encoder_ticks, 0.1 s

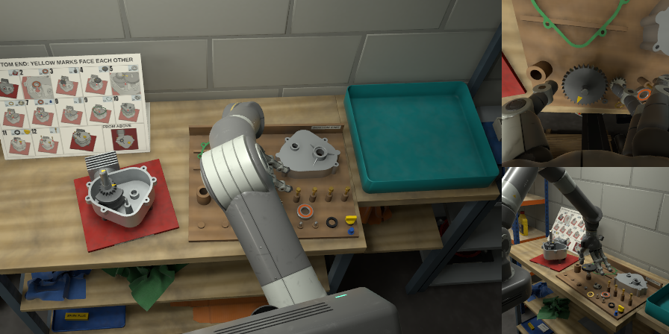R joints -27 47 -31 98 17 53 65, 630 35 100, -1 -2 -100, -13 -99 2, 100, tips 0 -63 176, 30 123 159, 0 61 178, -30 122 159. Torso joints 865. Base. Camera -160 240 1441, 52 -15 -84, -21 -98 4
1739,2581,1691,3158,2244,2645,2783,100,0,-63,176,30,123,159,0,61,178,-30,122,159,865,0,0,2048

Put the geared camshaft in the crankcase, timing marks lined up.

1741,2584,1694,3160,2250,2637,2783,101,0,-63,176,30,125,156,0,60,178,-30,125,157,865,0,0,2048
